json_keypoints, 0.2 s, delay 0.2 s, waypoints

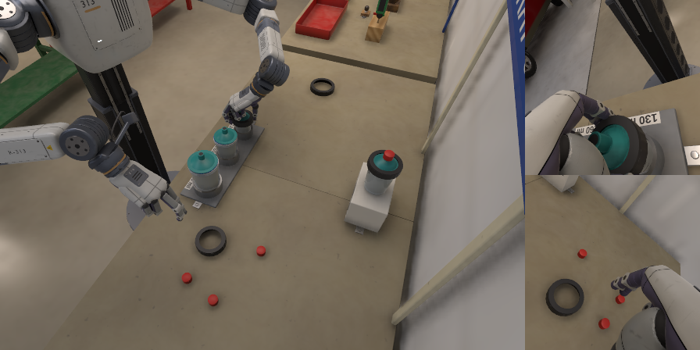R 578 -251 1093, 0 0 -100, 96 29 0, 96, tips 15 -10 124, 24 104 125, 6 105 126, -9 40 66, -21 39 59. L 430 186 981, 1 -1 -100, 75 66 0, 64, tips 23 -7 124, 23 -88 128, 4 -86 123, -10 -43 56, -22 -42 51. Base. Camera 1038 -412 1731, -41 47 -78, 76 65 -1
{"right": {"points": [578.3, -251.1, 1213.0, 522.9, -268.2, 1093.0, 633.8, -234.1, 1093.1], "thumb": [15.3, -10.5, 123.6], "index": [23.6, 104.4, 124.8], "middle": [6.0, 104.7, 125.7], "ring": [-9.5, 40.2, 66.2], "little": [-21.4, 39.3, 59.2]}, "left": {"points": [428.7, 186.2, 1100.7, 461.7, 213.4, 980.9, 398.4, 157.7, 980.5], "thumb": [23.4, -7.4, 124.0], "index": [22.9, -87.8, 128.0], "middle": [4.4, -85.7, 123.4], "ring": [-10.2, -42.9, 56.1], "little": [-21.9, -41.8, 51.3]}, "base": [0.0, 0.0, 0.000]}

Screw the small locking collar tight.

{"right": {"points": [580.1, -253.4, 1213.0, 524.5, -270.6, 1093.1, 635.4, -236.5, 1092.9], "thumb": [15.3, -10.9, 123.8], "index": [23.3, 105.1, 124.8], "middle": [6.0, 104.9, 125.7], "ring": [-9.5, 40.1, 64.8], "little": [-21.2, 39.3, 59.1]}, "left": {"points": [428.1, 187.1, 1089.0, 457.0, 207.8, 969.2, 400.2, 166.4, 968.9], "thumb": [21.9, -60.4, 108.0], "index": [21.8, -69.9, 128.2], "middle": [5.5, -60.5, 118.5], "ring": [-10.4, -43.2, 55.9], "little": [-21.2, -41.2, 51.8]}}
